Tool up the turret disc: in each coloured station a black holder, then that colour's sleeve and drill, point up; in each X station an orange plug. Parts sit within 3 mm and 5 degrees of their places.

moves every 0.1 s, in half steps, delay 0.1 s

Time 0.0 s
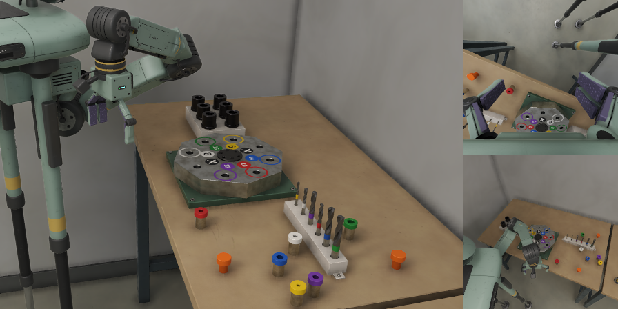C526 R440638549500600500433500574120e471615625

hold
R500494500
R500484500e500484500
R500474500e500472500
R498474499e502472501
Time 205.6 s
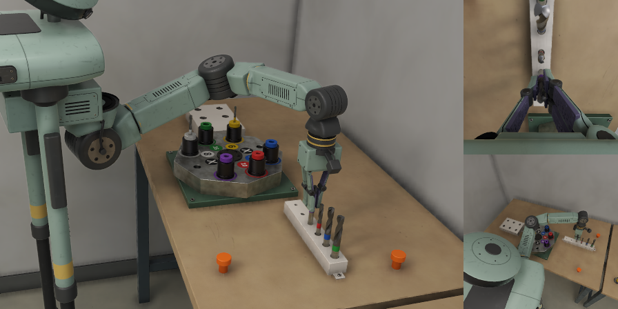C526 R557672543500600500404500470009e498623611

R485484496
R497484500
R512486504
R509484505
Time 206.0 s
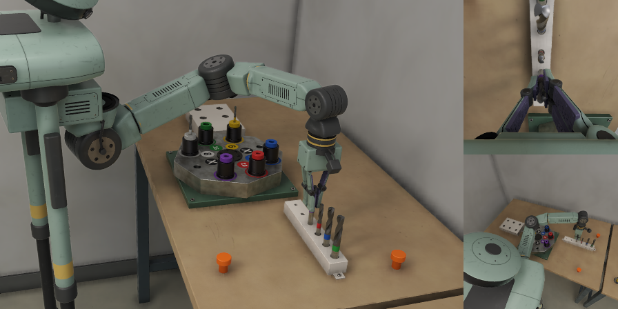C526 R557672543500600500404500470009e498623611

R499484502
R496486499
hold
hold
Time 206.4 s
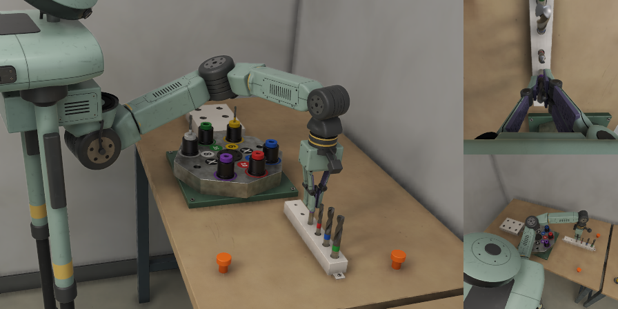C526 R557672543499600500404499471009e498623611

R490484497
R485484496
R499484502
R512484504499500504500
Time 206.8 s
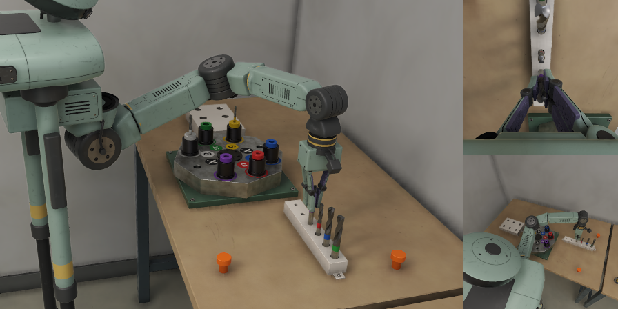C526 R557672543500600500405500470009e497623611

R500484500499500502500
R485484496501500496500
R497484500500500497500
R512484504499500504500
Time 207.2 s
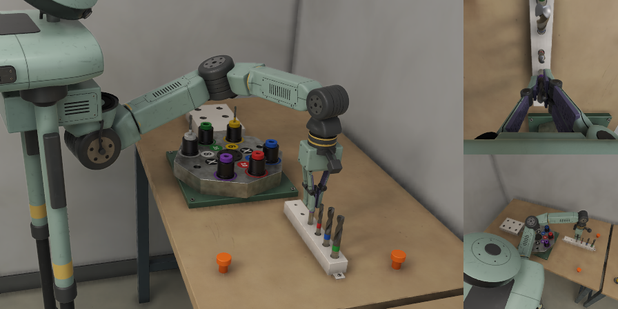C526 R556672543501600500405501470009e497623611

R500484500500500503500
R485484496501500496500
R497484500500500497500
R512484504499500504500
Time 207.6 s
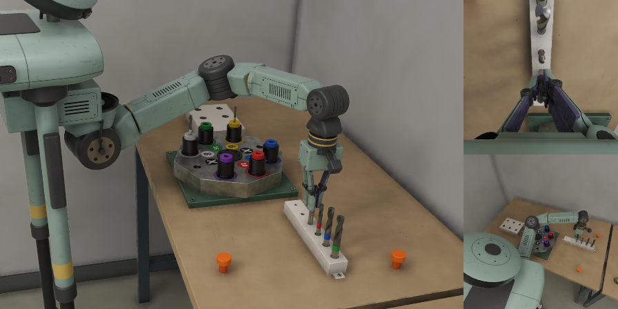C526 R556672543501600500405501470009e497623611

R500484500500500503500
R485484496501500496500
R497484500500500497500
R512484504499500504500
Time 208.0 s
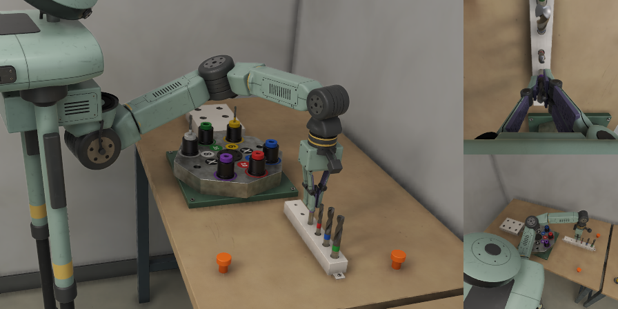C526 R556672543501600500405501470009e497623611

R500484500500500503500
R485484496501500496500
R497484500500500497500
R512484504499500504500
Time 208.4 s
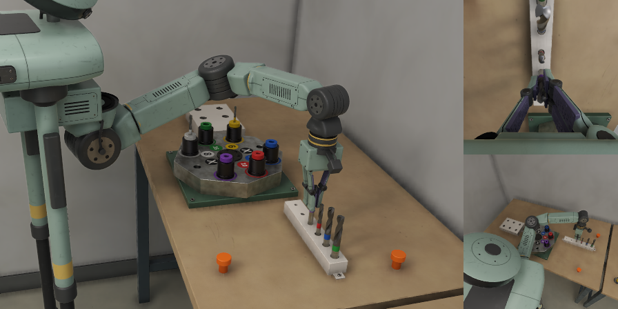C526 R557672543500600500404500470009e497623611

R500484500500500503500
R485484496501500496500
R497484500500500497500
R512484504499500504500
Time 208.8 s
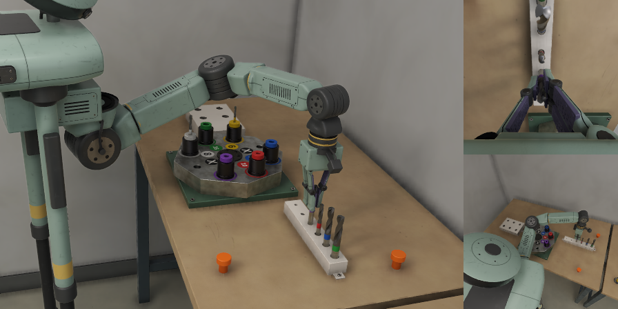C526 R556672543501600500405501470009e497623611

R500484500500500503500
R485484496501500496500
R496484499500500497500
R512484504499500504500
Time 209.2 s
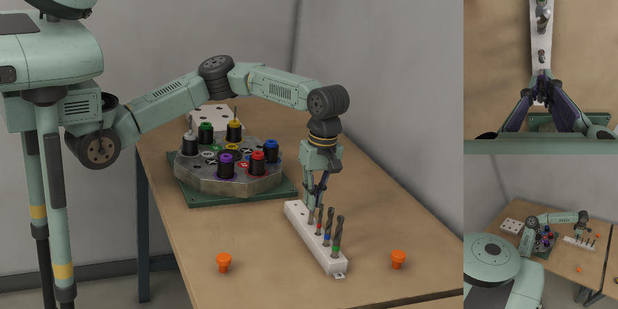C526 R556671543501600500404501470009e497623611

R500484500499500502500
R485484496
R497484500
R512484504499500504500
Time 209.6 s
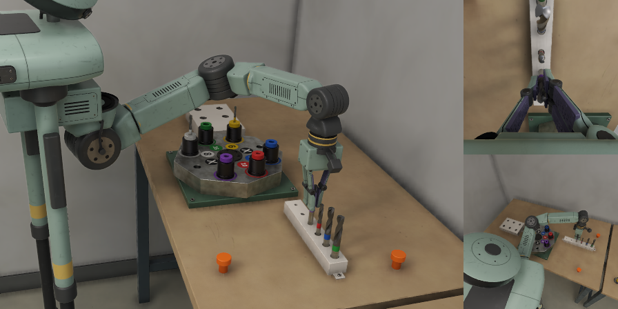C526 R557671543500600500404500470009e497623611

R500484500500500503500
R485484496501500496500
R496484499500500497500
R512484504499500504500
